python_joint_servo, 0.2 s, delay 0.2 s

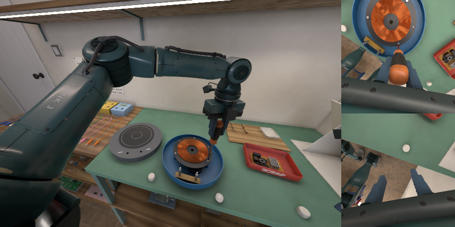R joints 94 72 -79 120 -81 103 10, 367 -310 175, -1 -1 -100, 64 -77 0, 54. L joints 119 8 -107 79 121 -85 96, 465 -9 216, -1 1 -100, 52 -85 -1, 29. Torso joints 328. Base. Camera 114 32 480, 80 30 -51, 35 -94 0
right.servo_j([1.649, 1.256, -1.382, 2.099, -1.412, 1.797, 0.173])
right.gripper.move(0.054)
left.servo_j([2.069, 0.139, -1.875, 1.381, 2.104, -1.476, 1.683])
left.gripper.move(0.029)
torso.move(0.328)
base.move(0.000, 0.000, 0.000)

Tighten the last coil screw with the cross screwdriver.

left.servo_j([2.132, 0.117, -1.971, 1.383, 2.188, -1.405, 2.291])
left.gripper.move(0.000)
